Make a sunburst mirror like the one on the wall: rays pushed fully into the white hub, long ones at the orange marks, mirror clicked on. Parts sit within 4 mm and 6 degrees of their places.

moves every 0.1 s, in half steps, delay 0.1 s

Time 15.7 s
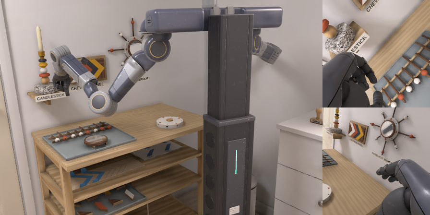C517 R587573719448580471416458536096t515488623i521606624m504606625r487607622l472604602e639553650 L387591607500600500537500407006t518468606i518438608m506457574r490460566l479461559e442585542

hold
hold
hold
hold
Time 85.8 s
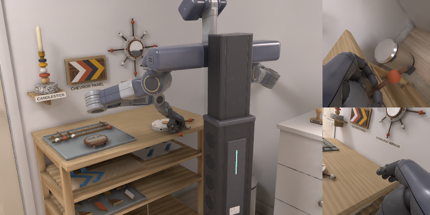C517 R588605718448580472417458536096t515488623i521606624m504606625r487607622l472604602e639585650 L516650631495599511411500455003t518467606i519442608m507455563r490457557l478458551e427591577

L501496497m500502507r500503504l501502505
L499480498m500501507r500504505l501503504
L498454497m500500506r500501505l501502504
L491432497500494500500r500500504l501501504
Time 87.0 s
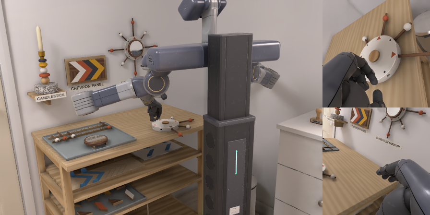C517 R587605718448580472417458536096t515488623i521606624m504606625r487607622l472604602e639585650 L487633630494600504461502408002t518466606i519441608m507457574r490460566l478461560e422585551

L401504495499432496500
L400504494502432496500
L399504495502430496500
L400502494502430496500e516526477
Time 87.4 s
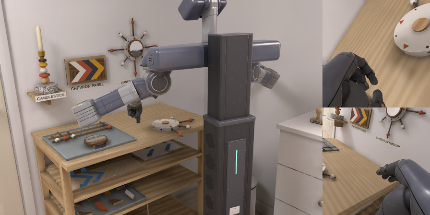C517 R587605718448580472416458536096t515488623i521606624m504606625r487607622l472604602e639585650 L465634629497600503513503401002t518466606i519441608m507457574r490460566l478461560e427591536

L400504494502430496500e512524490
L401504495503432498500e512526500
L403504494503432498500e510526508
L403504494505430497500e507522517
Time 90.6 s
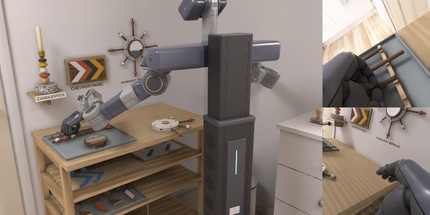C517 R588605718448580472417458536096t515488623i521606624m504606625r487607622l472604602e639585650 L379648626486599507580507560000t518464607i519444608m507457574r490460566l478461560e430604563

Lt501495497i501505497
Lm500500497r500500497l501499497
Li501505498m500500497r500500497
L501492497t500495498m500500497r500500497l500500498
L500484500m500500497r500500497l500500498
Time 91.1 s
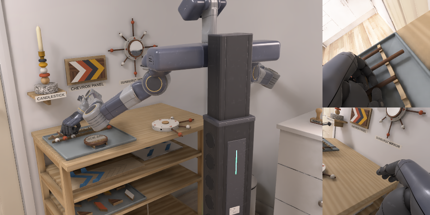C517 R587605718448580472416458536096t515488623i521606624m504606625r487607622l472604602e639585650 L379648626486599507580507560000t518463605i519445607m507456570r490460562l479460556e430604563

L499466498i501505498m500500497r500500497l500500498e489480502
L501454497
L501462497m500500497r500499497l500499498
L502476499
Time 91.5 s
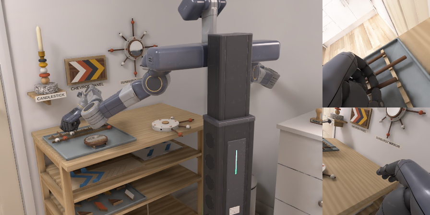C517 R587605718448580472416458536096t515488623i521606624m504606625r487607622l472604602e639585650 L379642626486599507580507559000t517463605i519446607m507456566r490460559l478460554e429601562

hold
Lt501494498i500506497m500499498r500499499l500499498
hold
hold
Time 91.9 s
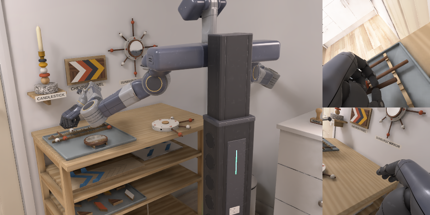C517 R587605718448580472416458536096t515488623i521606624m504606625r487607622l472604602e639585650 L379639626486599507580507560000t517463606i519446607m507456564r490459557l478459552e428600563

L508490502500506500500t501495498i501505497r499499499
L522480507500516500500t501496498
L545476518500536500500
L569476529499556498500r500499500e498500468
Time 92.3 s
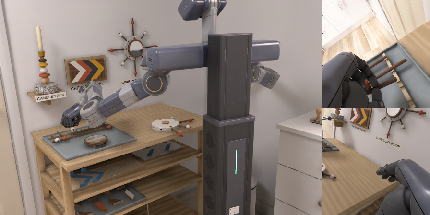C517 R587605718448580472416458536096t515488623i521606624m504606625r487607622l472604602e639585650 L381637627487599508583507555000t518463606i519446608m507455563r490458556l478458551e428599562

L582484537498568497500i501504498e499500465
L587492541498572497500e501504468
L589498542498572497500e502506475
L588500540498572497500e502504477
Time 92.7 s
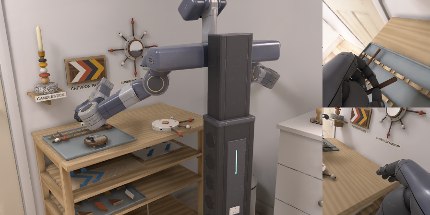C517 R587605718448580472416458536096t515488623i521606624m504606625r487607622l472604602e639585650 L399633635493599511599506509000t518463606i519446608m507455563r490457556l478458551e428600554

L588500540499572498500e501500483
L589500542499572498500m500500501l501500501e500496488
L588498543498572497500e496492498
L588500543498572497500e493488504
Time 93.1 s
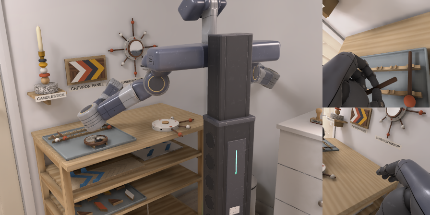C517 R587605718448580472416458536096t515488623i521606624m504606625r487607622l472604602e639585650 L419634645500599511589505456000t518463606i519446608m507455563r490457556l478458551e428600550

L588500543499572498500e492486513
L589498542497572499500e491484523
L589498542497574499500e491482534
L588498543498574501500e492480543
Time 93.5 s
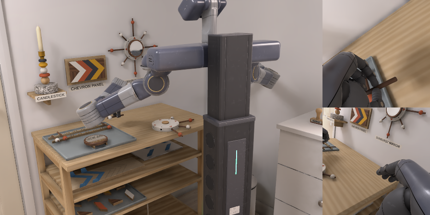C517 R587605718448580472416458536096t515488623i521606624m504606625r487607622l472604602e639585650 L439634654506600506553502415000t518463606i519446608m507455563r490457556l478458551e426597553

L589500542500572500500e494482549
L589504542498570501500
L582520537498566501500
L570538533500558500500
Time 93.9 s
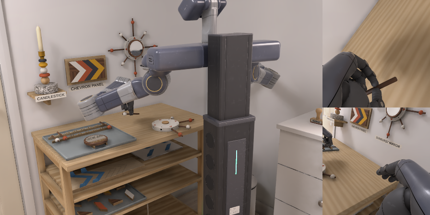C517 R587605718448580472416458536096t515488623i521606624m504606625r487607622l472604602e639585650 L459634664507600500500500400000t518463606i519446608m507455563r490457556l478458551e425593565

L548560519500536500500
L527572504500516500500e517530515
L515552497500506500500
L510524493
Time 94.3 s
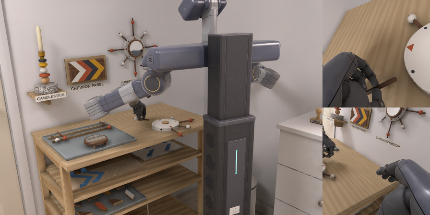C517 R587605718448580472416458536096t515488623i521606624m504606625r487607622l472604602e639585650 L470646668507600497470499404000t518463606i519446608m507455563r490457556l478458551e429597573

L506508494
hold
hold
L503500498502498499500
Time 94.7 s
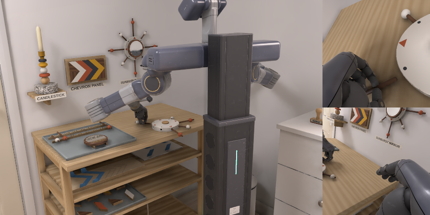C517 R588605718448580472417458536096t515488623i521606624m504606625r487607622l472604602e639585650 L472650668506600497470499405000t518463606i519446608m507455563r490457556l478458551e429599573

L505500497502494499500
L505500497502494499500
L505500497500494500500
L503500498500496500500
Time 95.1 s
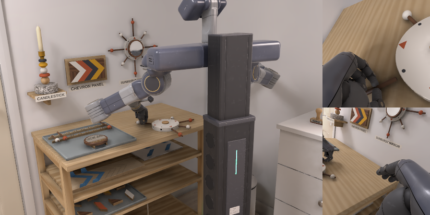C517 R587605718448580472417458536096t515488623i521606624m504606625r487607622l472604602e639585650 L473650668507600498473500404000t518463606i519446608m507455563r490457556l478458551e430600572

hold
L501498497t501497499
hold
hold
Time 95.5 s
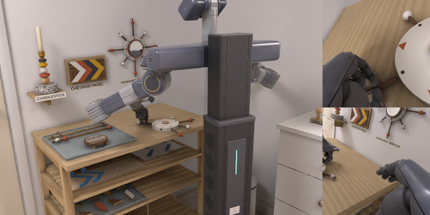C517 R587605718448580472417458536096t515488623i521606624m504606625r487607622l472604602e639585650 L473650668507600498474500403000t518463606i519446608m507455563r490457556l478458551e430600572

L501498497
L504498495
L510498493
L516500492
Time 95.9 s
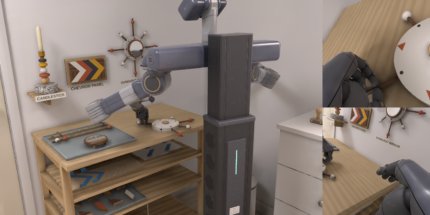C517 R587605718448580472416458536096t515488623i521606624m504606625r487607622l472604602e639585650 L474650667507600498474500403000t518463606i519446608m507455563r490457556l478458551e430600572

L514500493
L510500493
hold
hold
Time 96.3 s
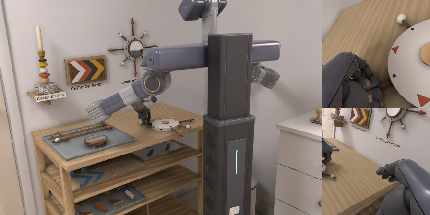C517 R587605718448580472417458536096t515488623i521606624m504606625r487607622l472604602e639585650 L477650666507600498474500403000t518463606i519446608m507455563r490457556l478458551e430601572

L499498498
hold
L501498497
L505500497499500498500
L508500495499502498500
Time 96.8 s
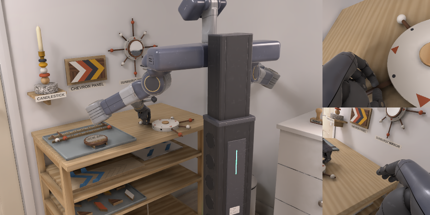C517 R587605718448580472417458536096t515488623i521606624m504606625r487607622l472604602e639585650 L477650666507600498474500403000t518463606i519446608m507455563r490457556l478458551e430601572

L514500493498504497500
L519500492498504497500
L516500495498504497500
L511500495
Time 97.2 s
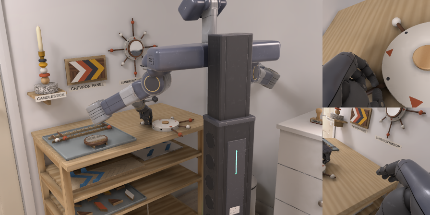C517 R587605718448580472416458536096t515488623i521606624m504606625r487607622l472604602e639585650 L480650665509600497472499404000t518463606i519446608m507455563r490457556l478458551e431601573

L506500494
L502500496
hold
hold
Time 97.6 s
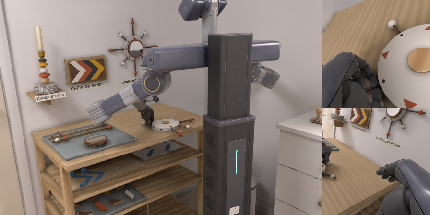C517 R587605718448580472417458536096t515488623i521606624m504606625r487607622l472604602e639585650 L481650665510599496471499404000t518463606i519446608m507455563r490457556l478458551e431602573

Li500503498
Lt500499500i500501500
Lt500501500i500499500
Lt500502500i500498500
Lt500503500i500497500
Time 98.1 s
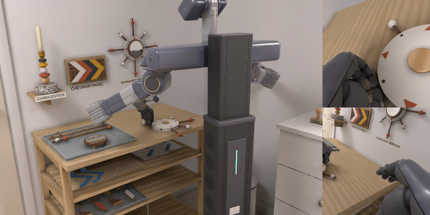C517 R587605718448580472417458536096t515488623i521606624m504606625r487607622l472604602e639585650 L482650665510599496471499404000t518464607i519445608m507455563r490457556l478458551e431602573

hold
Li500498500r500500501
Lt500499500i500498500m500501505r500500503l500500503
Lm500502507r500502505l501502505
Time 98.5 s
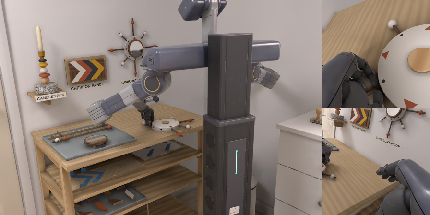C517 R587605718448580472417458536096t515488623i521606624m504606625r487607622l472604602e639585650 L481650665510599496471499404003t518467607i519442608m507455563r490457556l478458551e431602573

L501496497m500501507r500504505l501503504
L501490497m499500505r500502505l501502504e495490503
L499468498i499500500m499499504r500501504l500501503e490480507
L498442497r500500502e487472506
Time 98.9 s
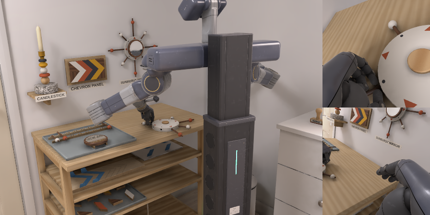C517 R587605718448580472417458536096t515488623i521606624m504606625r487607622l472604602e639585650 L482649665510599496471499404002t518466607i519441608m507457572r490460563l479461557e431601573

L485426491502490499500r500500502l500500502e484466498
L466424484502478499500
L436450472502460499500
L410478461503442498500
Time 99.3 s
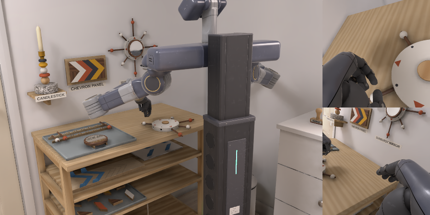C517 R588605718448580472417458536096t515488623i521606624m504606625r487607622l472604602e639585650 L478635663511599498479500402002t518466607i518440608m506456574r490460566l479461560e427594572

L397496455504434499500e499518422
L393504453504432499500e506520425
L394506455504430499500e512524435
L394506455504430502500e515524450
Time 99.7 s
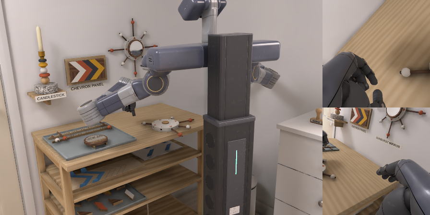C517 R587605718448580472417458536096t515488623i521606624m504606625r487607622l472604602e639585650 L456633655511599506526503404002t518466607i518440608m506456574r490460566l479461560e427598555

L394506455502430503500e515522461
L394506455504430502500e514520474
L394504455503430505500e512516485
L396506454502430503500e509514496
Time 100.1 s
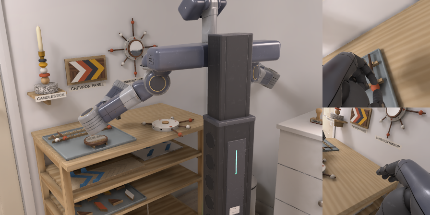C517 R587605718448580472417458536096t515488623i521606624m504606625r487607622l472604602e639585650 L433634645505599514572506431002t518466607i518440608m506456574r490460566l479461560e430603544

L397506455502430503500e504510507
L395506456501430504500e501506516
L395504456499430506500e498502525
L396506458500432507500e493498533
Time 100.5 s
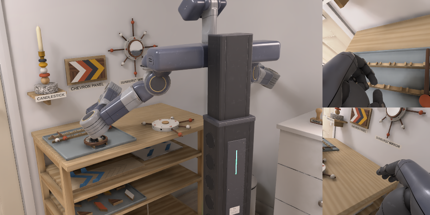C517 R587605718448580472416458536096t515488623i521606624m504606625r487607622l472604602e639585650 L409635636494599515597509478002t518466607i518440608m506456574r490460566l479461560e432605544

L396506458499432506500e490492540
L398504457499430506500e487486546
L403504458499434506500e488482551
L412504464499440506500e489480553
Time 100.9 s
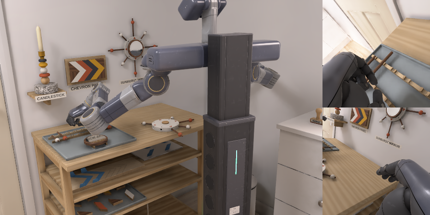C517 R587605718448580472416458536096t515488623i521606624m504606625r487607622l472604602e639585650 L385636626484598509595513530002t518466607i518440608m506456574r490460566l479461560e430604552

L440502475499458503500
L470500486498478501500
L488498493
L498498497501498502500
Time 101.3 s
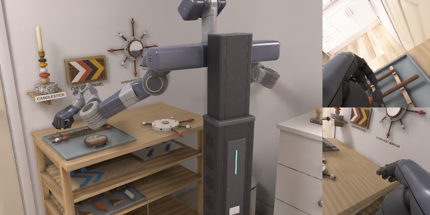C517 R587605718448580472416458536096t515488623i521606624m504606625r487607622l472604602e639585650 L371637620480598502580515558002t518466607i518440608m506456574r490460566l479461560e428600560

hold
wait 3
L500500500
hold
L502500499
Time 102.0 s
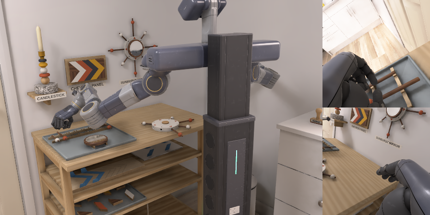C517 R587605718448580472416458536096t515488623i521606624m504606625r487607622l472604602e639585650 L371637620479598502579515559002t518466607i518440608m506456574r490460566l479461560e428600561

hold
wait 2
L499502498
L499508498
L499522498
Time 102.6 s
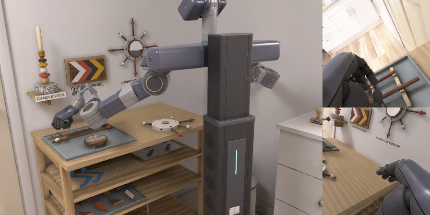C517 R587605718448580472416458536096t515488623i521606624m504606625r487607622l472604602e639585650 L371638620479598502579515559002t518466607i518440608m506456574r490460566l479461560e428601561

L499532498
L499538498497500499500
L498536497t500496500i501505500
L498524497500500500500
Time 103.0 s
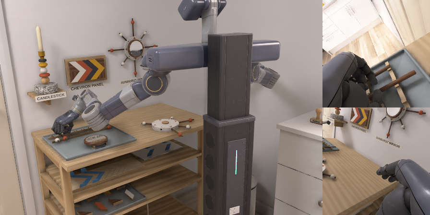C517 R587605718448580472416458536096t515488623i521606624m504606625r487607622l472604602e639585650 L370645620480598501579516559002t518465607i518440608m506456574r490460566l479461560e430603561

L499512498t500496500i501506500
Lt500502500
Lt500500499i500502498r500500499l500500499
Lt500497497i500504496m500500497r500500497l500500497
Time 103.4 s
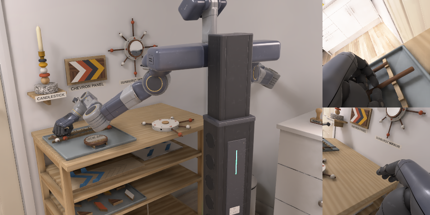C517 R588605718448580472417458536096t515488623i521606624m504606625r487607622l472604602e639585650 L370647620479598501579516559000t518464606i519445609m506456574r490460566l479461560e431604562

Lt501494497i501505497l501500497
Lt501495498i501504498m500500497r500500497
Li501505498m500500497r500500497l501499497
L501494497m500500497
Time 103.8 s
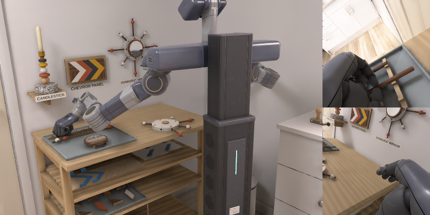C517 R587605718448580472416458536096t515488623i521606624m504606625r487607622l472604602e639585650 L370648620479598501579516559000t518463605i519446607m506456571r490460562l479461557e431604562

L501484497m500500497r500500497l500499498
L499466498t500495498m500500497r500499497l500500498e488482500
L499454498e487476502
L501460497m500500497r500499498l500499498
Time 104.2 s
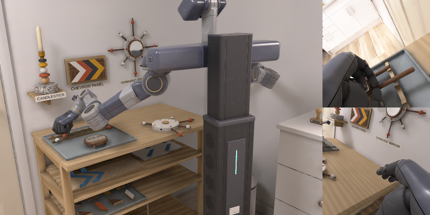C517 R587605718448580472416458536096t515488623i521606624m504606625r487607622l472604602e639585650 L370643620479598501579516559000t518463606i519446608m506456567r490459559l479460553e430603561

L501476497
L502490499
Lm500499498r500499499l500499499
hold
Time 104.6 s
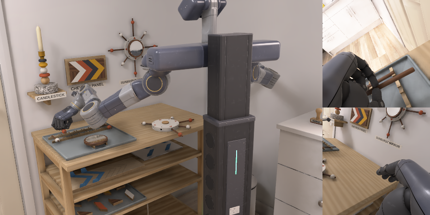C517 R587605718448580472416458536096t515488623i521606624m504606625r487607622l472604602e639585650 L370638620480598501579516559000t518463606i519446608m506456564r490459557l478459552e428600561

hold
L508490502500506500500t501496498r499499499
L519482511500516500500i501504497
L542478528502536499500
L565478541501556497500t500497499i500504498e501506466
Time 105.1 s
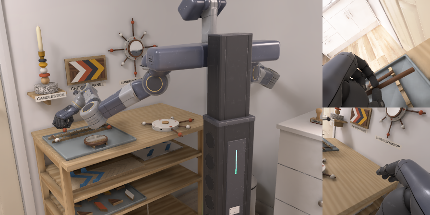C517 R587605718448580472416458536096t515488623i521606624m504606625r487607622l472604602e639585650 L372636621480598503582516554000t518463606i519446608m506455563r490457556l478458551e428600560

L579484548501566497500e504506462
L582494552501570494500e506508465
L583500553501572494500e505506471
L584500555499572496500e504504476
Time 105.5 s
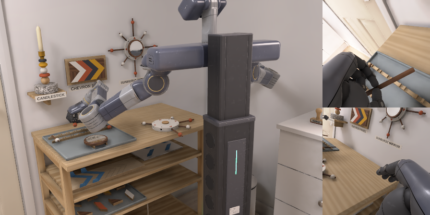C517 R587605718448580472416458536096t515488623i521606624m504606625r487607622l472604602e639585650 L388633632485598511599513511000t518463606i519446608m506455563r490457556l478458551e429602552

L584500555499572496500e502500484
L582500556499572496500e498496489
L581498555501570497500m500500501e494490499
L584498555499570496500e493486507
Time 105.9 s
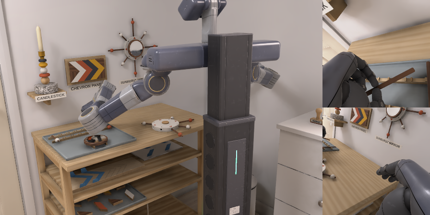C517 R587605718448580472416458536096t515488623i521606624m504606625r487607622l472604602e639585650 L407634645496599515590510457000t518463606i519446608m506455563r489457556l478458551e429602548

L584498555498572497500e489482517
L582498556498572497500e485478529
L583500558498572497500e486476540
L583498558499572498500e489476553
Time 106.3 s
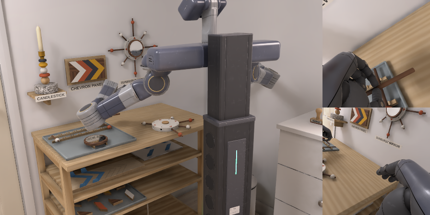C517 R587605718448580472416458536096t515488623i521606624m504606625r487607622l472604602e639585650 L426634658506599513554508416000t518463606i519446608m506455563r489457556l478458551e427598551

L584498555497572499500e492476565
L584498555497570499500e499482579
L585498557497570499500e508488588
L585500557497572499500e519492598
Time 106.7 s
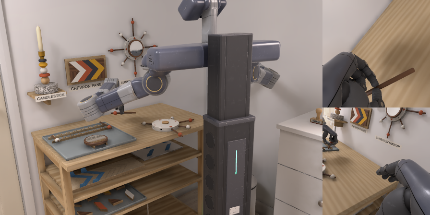C517 R587605718448580472416458536096t515488623i521606624m504606625r487607622l472604602e639585650 L445634670512599505503505400000t518463606i519446608m506455563r489457556l478458551e425593565

L585498557498572501500e528490606
L587498556498572501500e540486612
L586500554498572501500e555484617
L584502552498572501500e573482619
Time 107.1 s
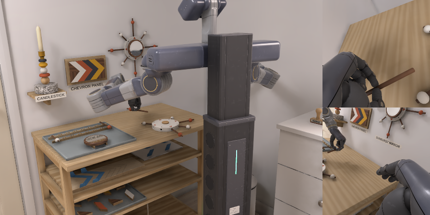C517 R587605718448580472416458536096t515488623i521606624m504606625r487607622l472604602e639585650 L464634683512599496450502413000t518463606i519446608m506455563r489457556l478458551e431590587

L578518547499564503500e584482614
L568536542501556502500e593484599
L546556523501538502500
L523566506501520502500
